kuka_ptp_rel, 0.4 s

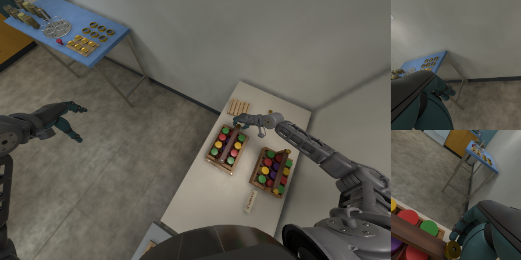R joints 8 60 -35 95 78 -37 -36, 464 -337 953, 1 0 -100, 72 70 1, 29, tips 15 24 124, 24 69 125, 7 69 125, -10 40 65. L joints 8 62 8 130 56 -89 31, 461 363 1290, 0 0 -100, -100 0 0, 96, tips 15 12 123, 21 -106 124, 4 -106 125, -13 -107 122. Torso joints 585. Base. Camera 213 -10 1721, 33 -6 -94, -18 -98 0

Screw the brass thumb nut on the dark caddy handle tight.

R: PTP_REL {A1 11.86, A2 -7.11, A3 -2.87, A4 -14.31, A5 14.71, A6 -26.12, A7 -44.26}
R: GRIP(29.6)
L: PTP_REL {A1 0.05, A2 0.00, A3 -0.05, A4 -0.01, A5 -0.01, A6 0.01, A7 0.01}
